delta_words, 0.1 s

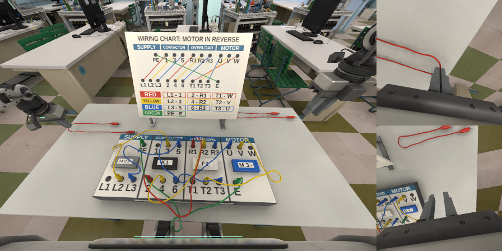R 400 281 295, 0 100 0, 100 0 0, 21. L -573 454 384, -2 98 19, -99 0 -12, 2. Base. Head 0 50. Camera 496, 0 77 64, 100 0 0

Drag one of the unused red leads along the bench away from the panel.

R right 0 L left 31 down 8 near 2 ccw 5 tipleft 1 close 2 B500500500 E499500
